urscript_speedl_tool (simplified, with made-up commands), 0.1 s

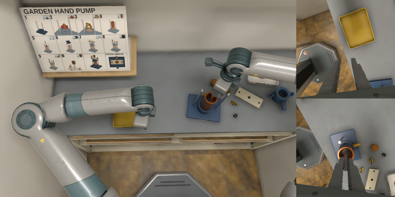R 287 886 362, 0 100 0, 55 0 83, 11. L -20 906 243, 0 100 0, 16 0 99, 31. Base. Camera 1916, 0 94 35, 100 0 0

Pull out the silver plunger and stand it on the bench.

right: speedl(in_tool([0.001, 0.000, -0.158, 0.00, 0.00, 0.00]), a=5)
right: rq_move(254)
left: speedl(in_tool([0.000, 0.000, 0.000, 0.00, 0.00, 0.00]), a=5)
left: rq_move(193)
set_base([0.000, 0.000, 0.00])
